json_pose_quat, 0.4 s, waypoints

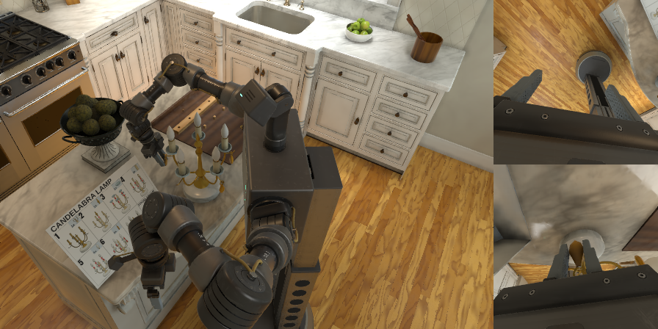R 466 -348 144, -37 7 -93, -25 -97 2, 25. L 360 361 441, 0 0 -100, 0 -100 0, 110. Base. Camera 196 809 1341, -6 -69 -73, -100 4 4
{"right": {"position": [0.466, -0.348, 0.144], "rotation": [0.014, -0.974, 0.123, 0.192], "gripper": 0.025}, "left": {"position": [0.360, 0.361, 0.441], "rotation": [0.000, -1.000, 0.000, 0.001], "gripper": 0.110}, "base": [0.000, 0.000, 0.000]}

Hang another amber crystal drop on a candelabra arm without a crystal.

{"right": {"position": [0.459, -0.346, 0.140], "rotation": [0.017, -0.962, 0.122, 0.242], "gripper": 0.019}, "left": {"position": [0.359, 0.361, 0.441]}}
